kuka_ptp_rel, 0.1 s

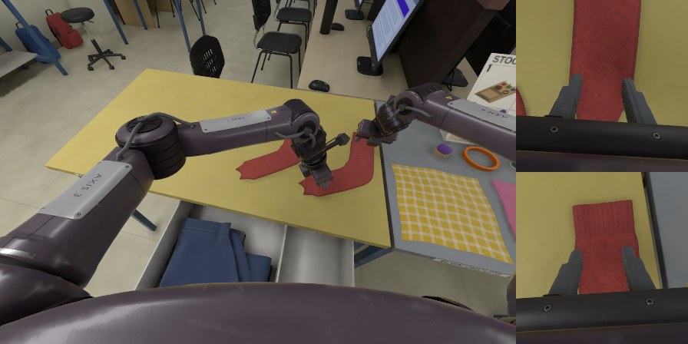R joints 87 54 -103 76 -52 -16 129, 649 -400 190, 45 -15 -88, -33 -94 0, 45. L joints 77 -4 -91 69 -60 -10 83, 483 -206 190, 11 -40 -91, -97 -26 0, 45. Torso joints 694. Base. Head 0 55. Camera 129 -3 738, 57 0 -82, 0 -100 0

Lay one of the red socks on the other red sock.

; hold
